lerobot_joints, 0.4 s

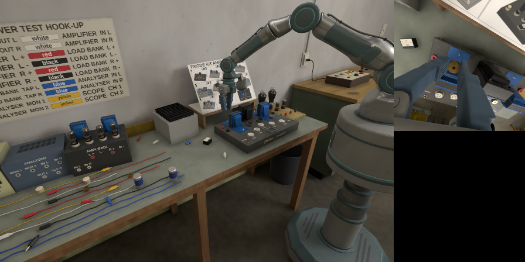R joints -14 53 73 0 53 -157, 688 161 133, 0 0 -100, -16 -99 0, 22. Torso joints 253. Base. Camera 82 1067 589, 61 -63 -49, -74 -67 -7
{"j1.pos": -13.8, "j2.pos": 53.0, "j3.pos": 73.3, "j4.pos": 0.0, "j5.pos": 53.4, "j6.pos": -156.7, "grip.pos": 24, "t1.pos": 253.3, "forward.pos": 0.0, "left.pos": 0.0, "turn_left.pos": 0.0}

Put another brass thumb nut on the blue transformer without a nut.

{"j1.pos": -13.3, "j2.pos": 56.8, "j3.pos": 73.9, "j4.pos": -0.7, "j5.pos": 48.7, "j6.pos": -163.7, "grip.pos": 0, "t1.pos": 253.3, "forward.pos": 0.0, "left.pos": -0.2, "turn_left.pos": 0.0}
